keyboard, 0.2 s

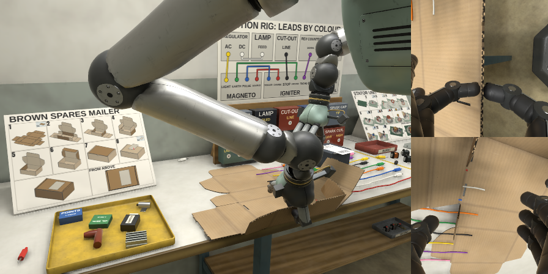R 311 265 831, -15 98 -11, -73 -19 -65, 99, tips 0 -61 145, 23 56 147, 0 57 147, -23 56 147. L 217 362 652, 13 84 52, 27 48 -84, 2, tips 0 13 129, 23 -79 145, 0 -7 131, -23 -78 145. Base. Camera 416, 0 25 97, 100 1 0

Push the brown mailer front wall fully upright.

R> a12 f12 s13 i2 q7 l3 x14 thumb 0 4 1 index 0 -7 0 middle 0 -7 0 ring 0 -7 0 L> a1 r22 s17 e7 j3 z19 thumb 0 9 1 index 0 -13 -8 middle 0 -10 -1 ring 0 -14 -7
